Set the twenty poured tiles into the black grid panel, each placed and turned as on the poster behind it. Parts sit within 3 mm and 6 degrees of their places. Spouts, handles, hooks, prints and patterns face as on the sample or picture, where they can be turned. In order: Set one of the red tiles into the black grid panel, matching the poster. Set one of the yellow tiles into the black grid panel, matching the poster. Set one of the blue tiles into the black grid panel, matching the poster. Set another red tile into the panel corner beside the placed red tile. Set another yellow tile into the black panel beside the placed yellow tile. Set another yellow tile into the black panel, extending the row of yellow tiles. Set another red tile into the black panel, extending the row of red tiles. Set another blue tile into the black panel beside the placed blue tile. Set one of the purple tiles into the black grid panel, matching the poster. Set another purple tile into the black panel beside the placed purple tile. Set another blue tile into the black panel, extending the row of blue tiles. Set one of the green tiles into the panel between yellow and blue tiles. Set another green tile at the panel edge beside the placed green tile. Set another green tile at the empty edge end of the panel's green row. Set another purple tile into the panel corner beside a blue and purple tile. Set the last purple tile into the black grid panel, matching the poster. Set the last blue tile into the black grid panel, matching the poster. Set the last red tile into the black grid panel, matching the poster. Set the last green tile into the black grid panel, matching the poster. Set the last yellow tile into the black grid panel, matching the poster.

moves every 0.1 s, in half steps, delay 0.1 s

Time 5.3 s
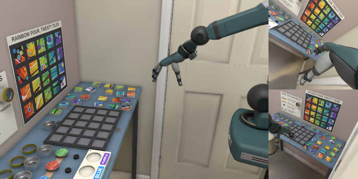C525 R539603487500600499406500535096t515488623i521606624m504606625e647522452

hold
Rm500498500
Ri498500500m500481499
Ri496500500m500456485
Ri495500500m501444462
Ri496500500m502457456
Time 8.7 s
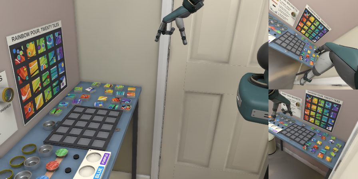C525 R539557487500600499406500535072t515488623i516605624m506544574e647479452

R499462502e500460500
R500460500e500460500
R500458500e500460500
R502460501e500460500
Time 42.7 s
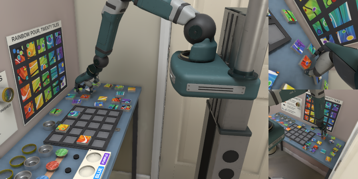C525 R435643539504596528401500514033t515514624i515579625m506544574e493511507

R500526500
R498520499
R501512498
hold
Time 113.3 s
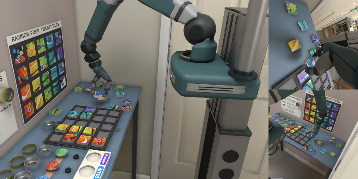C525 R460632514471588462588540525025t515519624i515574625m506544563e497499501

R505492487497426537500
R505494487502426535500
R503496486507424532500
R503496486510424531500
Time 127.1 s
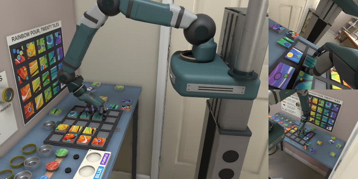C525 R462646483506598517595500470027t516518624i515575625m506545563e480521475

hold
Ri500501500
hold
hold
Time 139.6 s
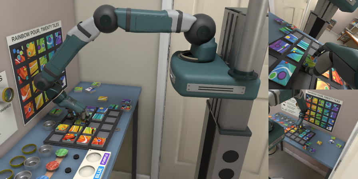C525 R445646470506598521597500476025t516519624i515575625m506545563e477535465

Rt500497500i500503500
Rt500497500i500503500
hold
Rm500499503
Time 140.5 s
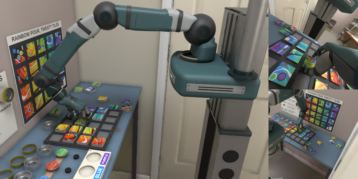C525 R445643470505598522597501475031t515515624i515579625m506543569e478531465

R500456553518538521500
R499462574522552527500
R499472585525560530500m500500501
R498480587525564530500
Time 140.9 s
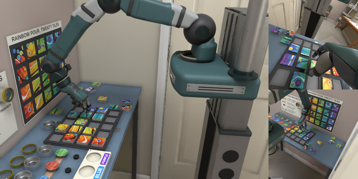C525 R445634482498594533586518452031t515515624i515579625m506543574e481517472

R497484584523566530500
R495488583521566529500
R495492585519568530500
R494494587519568530500
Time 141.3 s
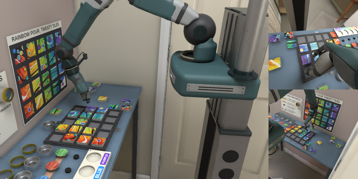C525 R444630504499585552541548422031t515514624i515579625m506543574e488506487

R494496587516568531500
R494498587514568531500
R493500589512568530500
R494500592510568531500
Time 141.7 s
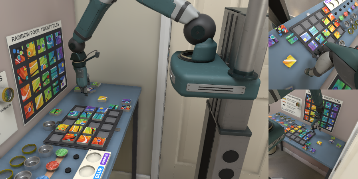C525 R443629521509580559493560420031t515514624i515579625m506543574e492503494

R494502592509568533500
R496504592509568535500
R496506594506566536500
R495508596505564538500
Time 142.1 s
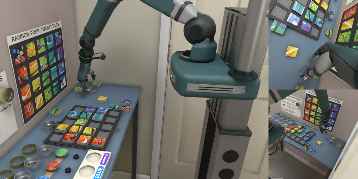C525 R443629541520580557441556442031t515514624i515579625m506543574e496502504

R497510597503564539500
R499514596502562541500
R499520596501560543500
R500524594500556542500
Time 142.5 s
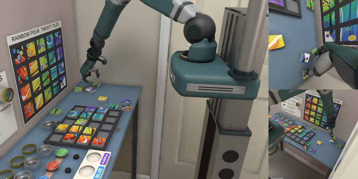C525 R442632562522585548408535481031t515514624i515579625m506543574e500506514

R499530585498550540500
R500536570500540534500
R502540548500526523500
R501538526502514513500
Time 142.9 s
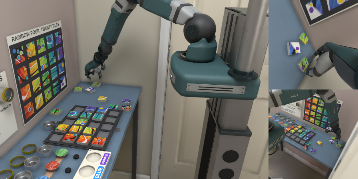C525 R442638580513590540402506518031t515514624i515579625m506543574e502515522

R500524511502506507500
hold
hold
hold
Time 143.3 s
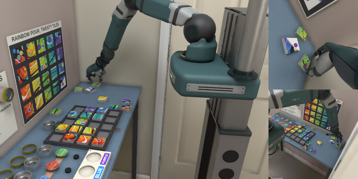C525 R442643583510591540403500525031t515514624i515579625m506543574e502521525

R499514497
R498526499
R500526500
R500520500
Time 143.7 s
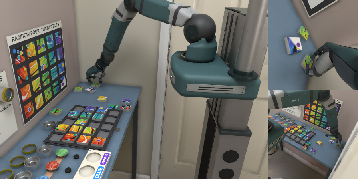C525 R442647583510591540403500525031t515514624i515579625m506543574e502523525

R501512498
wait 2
R500500500
Rt500505500i500495500
hold
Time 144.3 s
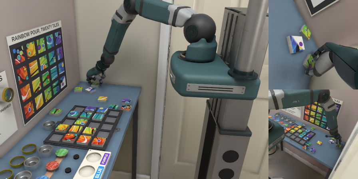C525 R442649583510591540403500525031t515514624i515579625m506543574e501526525

Rt500505500i500495500
Rt500499500i500498500
Rt500503500i500496500m500500499
Rt500507499i500492499m500500497
Rt501511498i501490498
R504498499489512502500m500500497
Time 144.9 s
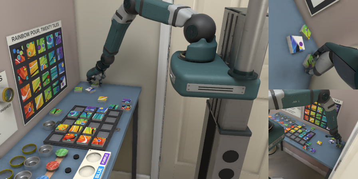C525 R442649583510591540403500525025t515518624i515574626m506543572e501526525

R508498496476526506500t500512498i501489498m500500497
R512498496470540512500m500500497
R515498495464548517500m500500497
R515498495465554521500m500500497
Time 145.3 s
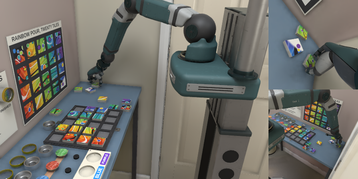C525 R443649582510596524409499541025t515519624i515574625m506543569e502525526

R514500497468556524500
R513502498469556527500t502511499m500500497
R513502500472556530500
R513500500477556534500
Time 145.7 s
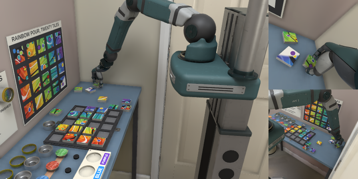C525 R446649580497600498433500575024t514519624i515574625m506543566e504523528

R511502500480554537500m500501498
R511504500483550541500
R511504500485546541500
R509504499488538538500
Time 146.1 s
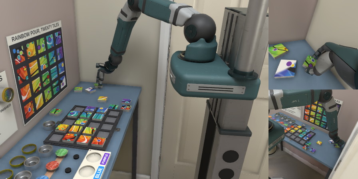C525 R447649580466594490468499595025t515519624i515574625m506544564e506523529

R505504498492528533500
R503504499497516520500
hold
hold
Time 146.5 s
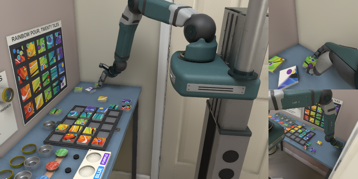C525 R447649580444583494490500599025t515519625i515574625m506544563e506526530

hold
Rt500506499i501494499
Rt499500500i500500501
Rt500498500i500502500
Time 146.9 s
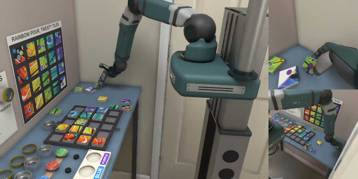C525 R447649580444582494490500599026t515518625i515574626m506544563e506526530

Rt500496500i500504500
Rt500496500i500504499
hold
Rm500499505
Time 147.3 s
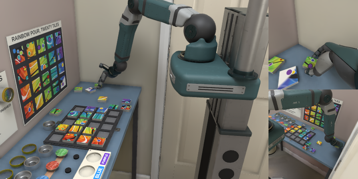C525 R447649580444582494490500599031t515515625i515578625m506544563e506526530

Rm500499507
R501492498m500498507
R501478498m500500506
R498472499501494492500t500501500
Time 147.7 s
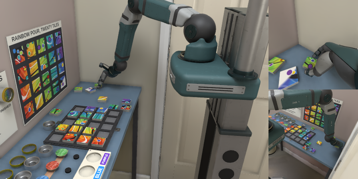C525 R447648580444582494490500599032t515514625i515579625m506543570e506525530

R496476501504482478500m500501503
R492480504509468463500
R489484502515452454500
R490488498518442451500
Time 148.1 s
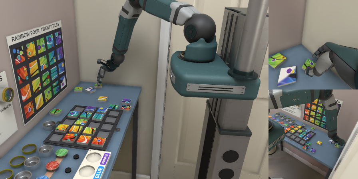C525 R447643580463592490472499596032t515514625i515579625m506544574e507519528

R491492497523436453500
R491494497528434457500
R491498495533432463500
R493500491537432469500
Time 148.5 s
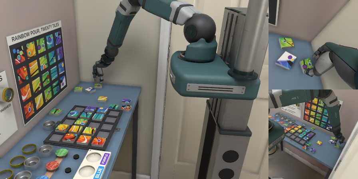C525 R447642580499600500431500572032t515514625i515579625m506544574e505517526

R495502490542434473500
R497504490544440478500
R499506491542448483500
R501508492536458488500
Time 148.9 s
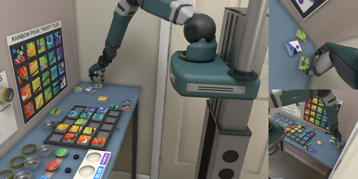C525 R446642579511594533405499532032t515514625i515579625m506544574e503517524

R500510494528470493500
R501508496518484496500
R501504498509494499500
R500500500
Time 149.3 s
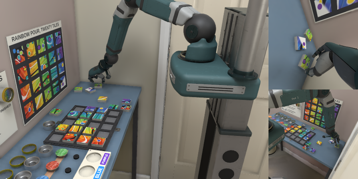C525 R446644579507585552401500513032t515514625i515579625m506544574e502518524

R500498500500500500500
hold
R500506500t500498500i500501501
R500520500
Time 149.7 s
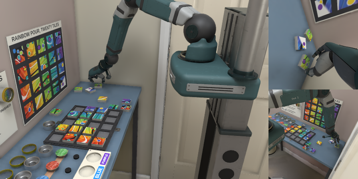C525 R446644579507585552401500513032t515514625i515580625m506544574e502519524

R500526500502500501500i500501500
R502524501
R500516500
hold
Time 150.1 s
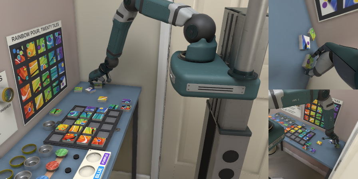C525 R446648579507585552401500513034t515513625i515580625m506544574e501523524

hold
hold
Rt500505500i500495500
hold
Ri500495500
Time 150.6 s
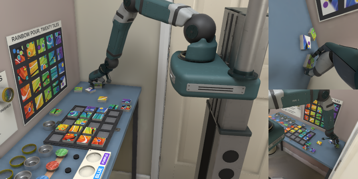C525 R446649579506585553401500513031t515514625i515578625m506544574e501523524

Rt500504500i500495500
Rt500501500i500499500
Rt500505499i501495499m500500499
Rt500509499i501492499m500500497
Rt500511498i501490498
R500500500498502499500t501511498i501489498m500500497
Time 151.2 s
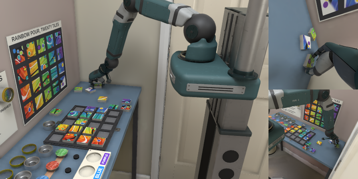C525 R446649579506585553401500513026t515518624i515575625m506544572e501523524

R499498502487510502500m500500497
R500498506475522504500m500500497
R499498508465536509500m500500497
R499496508459546513500
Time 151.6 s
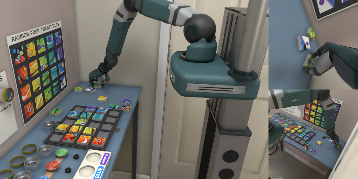C525 R446649579509589544402500521026t515518624i515575625m506544569e501523525

R501498509460550517500m500500497
R502500507463552519500
R504500506467554522500
R506500506470556525500m500501497
